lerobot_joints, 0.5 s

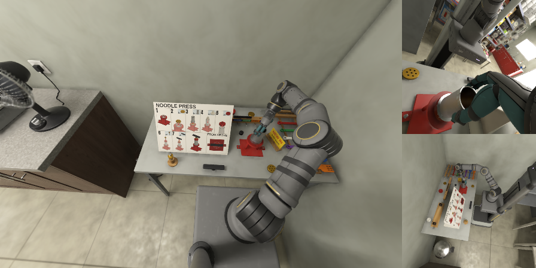R joints 46 55 45 64 -15 105 -143, 452 -130 183, 0 0 -100, -75 66 0, 60, tips 13 3 105, 18 75 106, 3 76 106. Torso joints 573. Base. Head 3 54. Camera 13 162 736, 59 3 -81, 5 -100 0
{"j1.pos": 45.8, "j2.pos": 54.6, "j3.pos": 44.9, "j4.pos": 64.0, "j5.pos": -14.8, "j6.pos": 104.5, "j7.pos": -143.3, "grip.pos": 75, "thumb_x.pos": 13.1, "thumb_y.pos": 2.7, "thumb_z.pos": 104.9, "index_x.pos": 17.9, "index_y.pos": 75.3, "index_z.pos": 105.7, "middle_x.pos": 3.1, "middle_y.pos": 75.6, "middle_z.pos": 105.8, "t1.pos": 573.5, "forward.pos": 0.0, "left.pos": 0.0, "turn_left.pos": 0.0, "pan.pos": 2.9, "tilt.pos": 54.1}

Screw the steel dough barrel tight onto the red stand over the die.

{"j1.pos": 45.9, "j2.pos": 54.6, "j3.pos": 44.8, "j4.pos": 64.2, "j5.pos": -14.5, "j6.pos": 104.1, "j7.pos": -142.9, "grip.pos": 61, "thumb_x.pos": 13.2, "thumb_y.pos": 7.5, "thumb_z.pos": 104.9, "index_x.pos": 17.8, "index_y.pos": 70.1, "index_z.pos": 105.7, "middle_x.pos": 3.1, "middle_y.pos": 65.8, "middle_z.pos": 105.8, "t1.pos": 573.5, "forward.pos": 0.0, "left.pos": 0.1, "turn_left.pos": 0.0, "pan.pos": 2.8, "tilt.pos": 54.0}
